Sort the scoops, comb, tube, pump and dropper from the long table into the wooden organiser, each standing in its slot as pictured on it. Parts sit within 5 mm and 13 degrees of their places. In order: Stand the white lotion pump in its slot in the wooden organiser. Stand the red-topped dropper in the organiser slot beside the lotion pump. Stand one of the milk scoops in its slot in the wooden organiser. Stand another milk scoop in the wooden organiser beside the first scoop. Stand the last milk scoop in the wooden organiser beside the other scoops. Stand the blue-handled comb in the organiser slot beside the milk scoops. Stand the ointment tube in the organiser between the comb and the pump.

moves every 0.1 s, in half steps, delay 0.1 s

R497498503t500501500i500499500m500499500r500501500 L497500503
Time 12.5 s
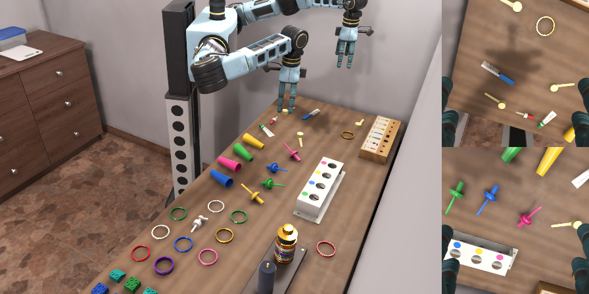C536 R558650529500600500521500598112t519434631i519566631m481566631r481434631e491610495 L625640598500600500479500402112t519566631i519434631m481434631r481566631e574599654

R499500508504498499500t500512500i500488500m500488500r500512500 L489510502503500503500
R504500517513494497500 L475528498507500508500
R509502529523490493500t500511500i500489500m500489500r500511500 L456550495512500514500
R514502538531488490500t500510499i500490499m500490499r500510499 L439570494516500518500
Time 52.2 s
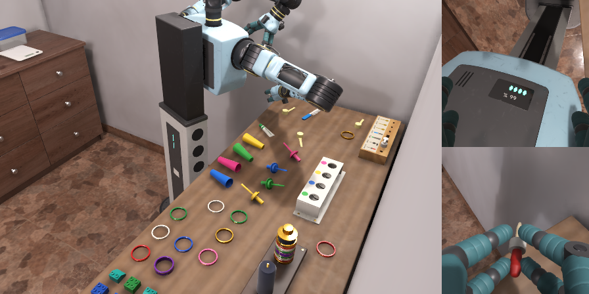C536 R562694624478552582590479538004t519490631i519510631m481511631r481489631e583634509 L534629607440580498551536422112t519566631i519434631m481434631r481566631e517587667

Rm500471483 B499498509
B500498507
Rr500528484 B500499506
hold
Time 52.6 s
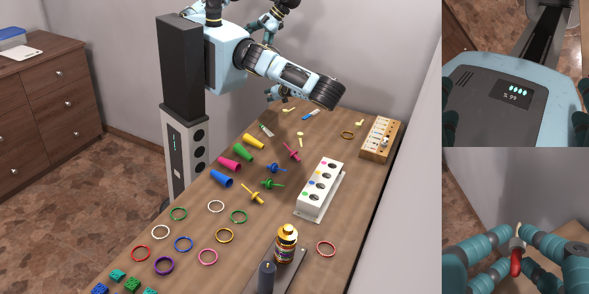C536 R561694625475552582589479540004t519490631i519510631m481511631r481489631e586634511 L534629608440580496554536424112t519566631i519434631m481434631r481566631e516587667

B500500502
B500499502
B500499504
B499498506
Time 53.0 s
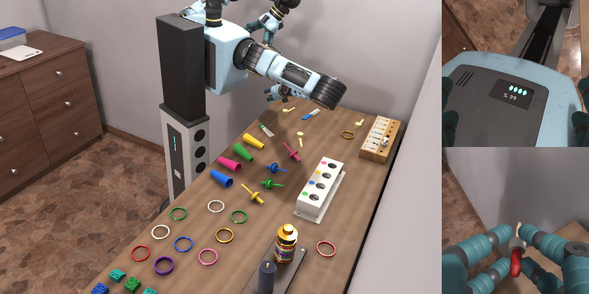C536 R561694625475552582589479541004t519490631i519510631m481511631r481489631e587634512 L534629608440580496554536424112t519566631i519434631m481434631r481566631e515587667

Rm500470482 B499498509
B499497512
B499497514
Rr500529484 B499496515
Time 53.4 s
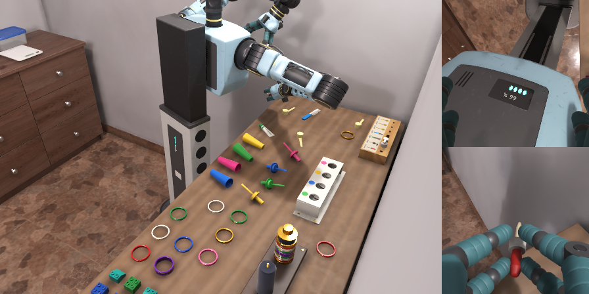C536 R560694626472552581588479543004t519490631i519510631m481511631r481489631e589634514 L534629608441580494556536426112t519566631i519434631m481434631r481566631e513587667

B499496516
B499496516
B499496516
Rr500529483 B499496516
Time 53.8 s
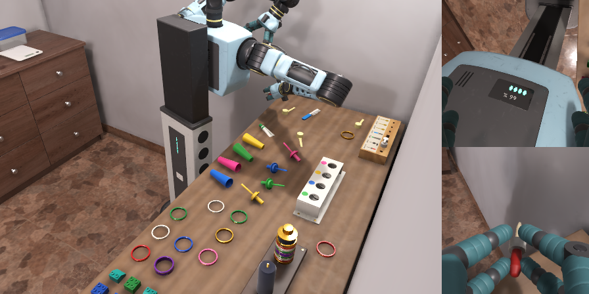C536 R559694628469552580586479547004t519490631i519510631m481511631r481489631e593634517 L534629609441580492559536428112t519566631i519434631m481434631r481566631e511587667

Rm500470481 B499496515
B499496514
B499497512
B500498509
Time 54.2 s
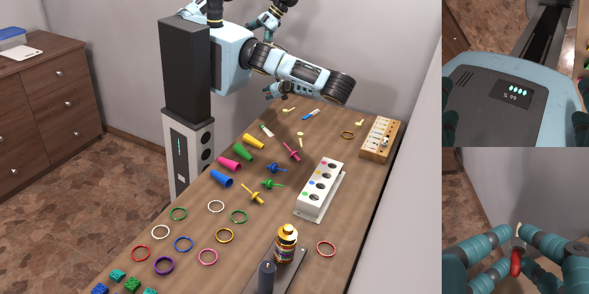C536 R558694630465552578583479551004t519490631i519510631m481511631r481489631e597634521 L534629610441580489563536431112t519566631i519434631m481434631r481566631e508587666

B500499506
hold
Rm500469481r500530483
hold
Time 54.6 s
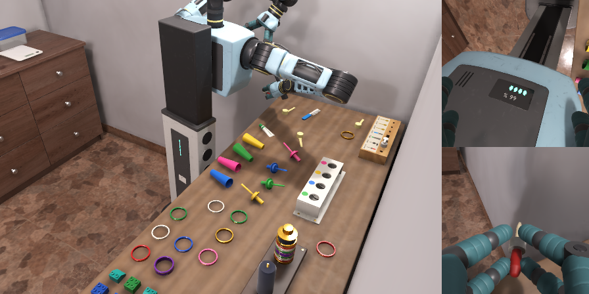C536 R558694631463552577582480553004t519490631i519510631m481511631r481489631e599634522 L534629610442580487564536432112t519566631i519434631m481434631r481566631e507587666

Rr500530482
hold
hold
R510500494499498493500
R525502486500494484500
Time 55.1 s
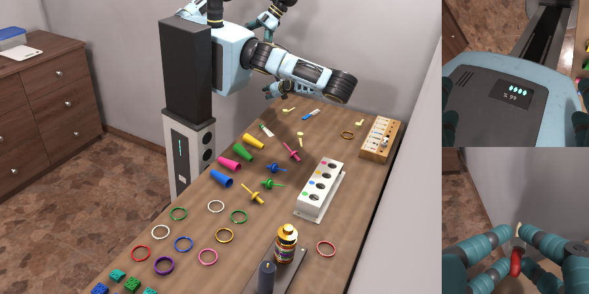C536 R558694631464552577582479553004t519490631i519510631m481511631r481489631e599634522 L534629610442580487564536432112t519566631i519434631m481434631r481566631e507587666

R544504475499490474500m500469480
R559504468498488467500
R571506457496486461500
R580504452495482457500r500531481
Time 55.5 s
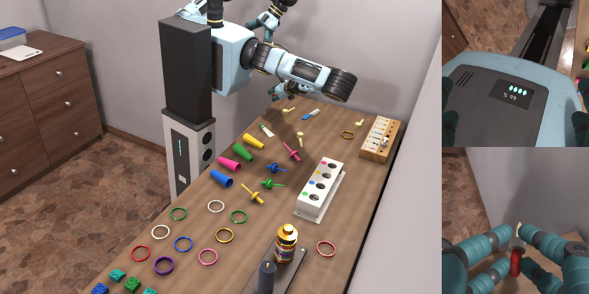C536 R566695627467557575576469557004t519490631i519510631m481511631r481489631e597631519 L534629610442580487564536432112t519566631i519434631m481434631r481566631e507587666

R583506447493480456500
R585504443493478456500
R585504440493478456500
R584502435493478456500
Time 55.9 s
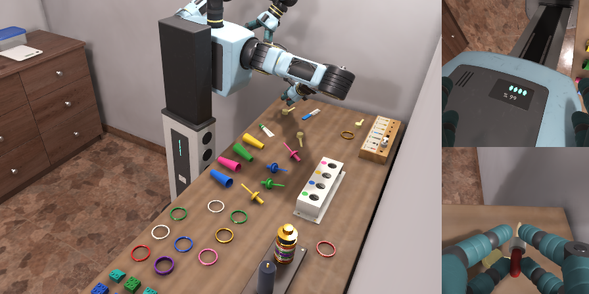C536 R580696618475567570560454566004t519490631i519510631m481511631r481489631e592625512 L534629610442580487564536432112t519566631i519434631m481434631r481566631e507587666

R585500433491476455500
R583500428489476457500
R585498427488474458500m500468480e464486470
R582496424488474458500
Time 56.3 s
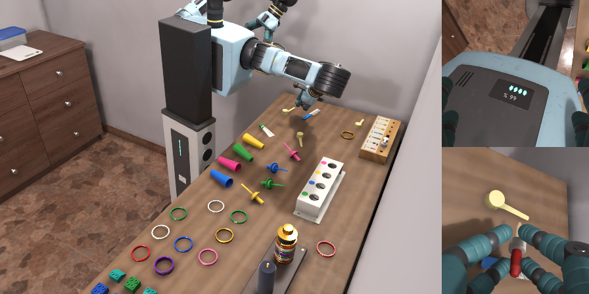C536 R594696607483575564538445574004t519490631i519510631m481511631r481489631e586621507 L534629610442580487564536432112t519566631i519434631m481434631r481566631e507587666

R581494422486474459500
R578492419486472459500
R577490418485472461500m500468479r500532480
R577488415484470463500
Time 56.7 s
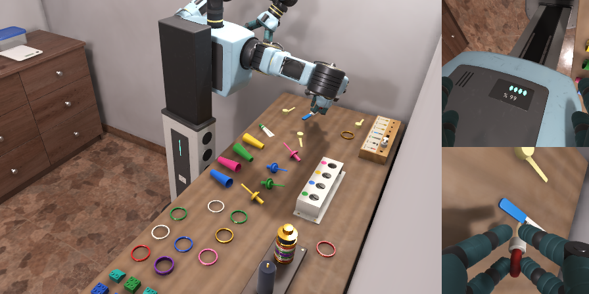C536 R608696594492582557513444582004t519490631i519510631m481511631r481489631e580619503 L534629610442580487564536432112t519566631i519434631m481434631r481566631e507587666

R575486412483470465500
R572484409482470463500
R569482409480470464500
R568480407478470466500
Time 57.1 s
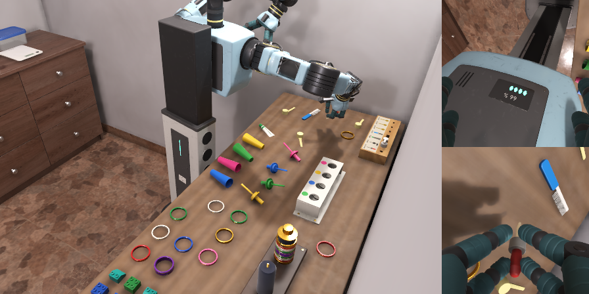C536 R621694580501587549488452587004t519490631i519510631m481511631r481489631e575617500 L534629610442580487564536432112t519566631i519434631m481434631r481566631e507587666

R564478406480468467500e478500490
R563476404478468469500e478500490
R558474402478468469500e474500488
R554474401477468470500
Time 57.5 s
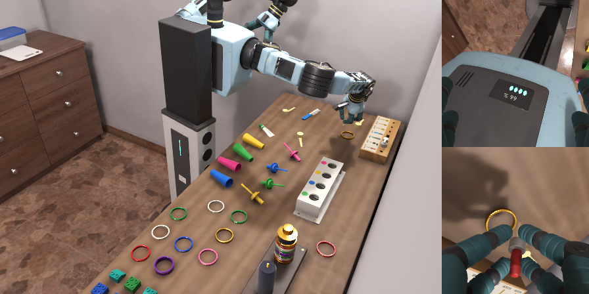C536 R633691564509591539464466587004t519490631i519510631m481511631r481489631e571616498 L534629610442580487564536432112t519566631i519434631m481434631r481566631e507587666

R553472399475468471500r500532479
R550472399474468472500
R547470399472468474500r500533479
R543472400472466474500
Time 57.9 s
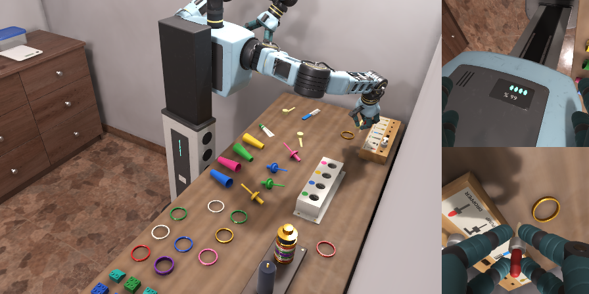C536 R642686548518594530444485582004t519490631i519510631m481511631r481489631e567615496 L534629610442580487564536432112t519566631i519434631m481434631r481566631e507588666

R537474399471468475500m500467478
R533482403472468477500
R524496424477474483500
R516514444484482487500
